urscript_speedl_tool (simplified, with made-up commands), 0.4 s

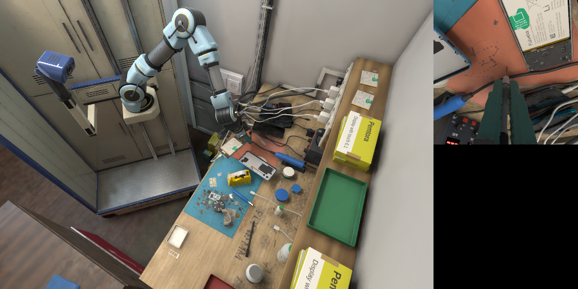R 129 906 659, 46 88 13, -26 0 96, 8. Camera 970, -2 82 58, 100 3 0

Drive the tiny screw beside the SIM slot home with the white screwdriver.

speedl(in_tool([0.008, 0.000, -0.004, 0.00, 0.03, 0.01]), a=5)
rq_move(255)
